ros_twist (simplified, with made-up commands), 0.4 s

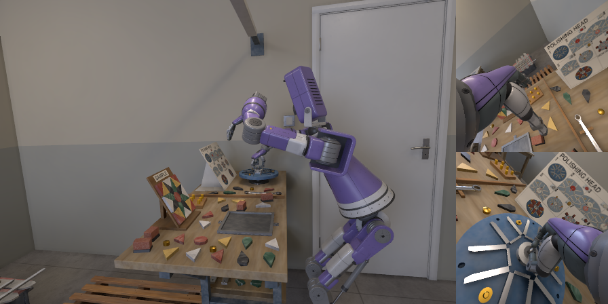R 429 -444 89, 0 0 -100, 92 40 0, 5, tips 15 32 107, 18 61 109, 7 43 66, -10 41 58. L 479 -78 342, 0 0 -100, -100 0 0, 96, tips 15 12 123, 21 -106 124, 4 -106 125, -13 -107 122. Base. Camera 228 1347 480, 22 -96 -15, -98 -21 -5

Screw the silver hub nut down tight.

right_twist: {linear: {x: -0.003, y: -0.001, z: -0.001}, angular: {x: 0.00, y: 0.00, z: -1.28}}
right_gripper: {position: 0.000}
right_thumb: {thumb_x: 0.000, thumb_y: 0.000, thumb_z: 0.000}
right_index: {index_x: 0.000, index_y: 0.000, index_z: 0.000}
right_middle: {middle_x: 0.000, middle_y: 0.003, middle_z: -0.004}
right_ring: {ring_x: 0.000, ring_y: 0.001, ring_z: -0.003}
left_twist: {linear: {x: 0.000, y: 0.000, z: 0.000}, angular: {x: 0.00, y: 0.00, z: 0.00}}
left_gripper: {position: 0.096}
left_thumb: {thumb_x: 0.000, thumb_y: 0.000, thumb_z: 0.000}
left_index: {index_x: 0.000, index_y: 0.000, index_z: 0.000}
left_middle: {middle_x: 0.000, middle_y: 0.000, middle_z: 0.000}
left_ring: {ring_x: 0.000, ring_y: 0.000, ring_z: 0.000}
cmd_vel: {linear: {x: 0.000, y: 0.000}, angular: {z: 0.000}}
